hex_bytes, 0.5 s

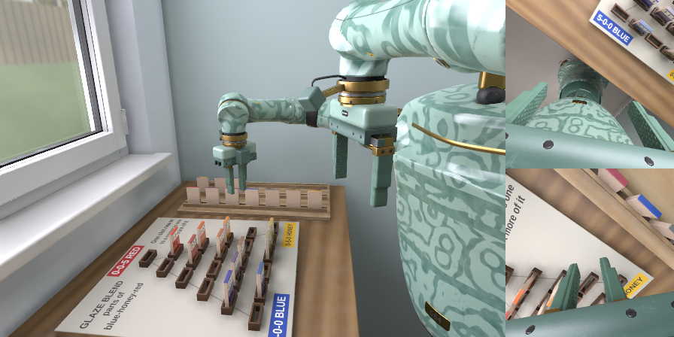R -59 345 910, -1 100 0, 77 1 63, 28. L 149 191 503, 0 100 0, -20 0 98, 110. Base. Camera 466, -1 31 95, 100 4 0

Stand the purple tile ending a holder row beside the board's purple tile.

C96BC58128037E93AEBDF800800800800800800000800800800
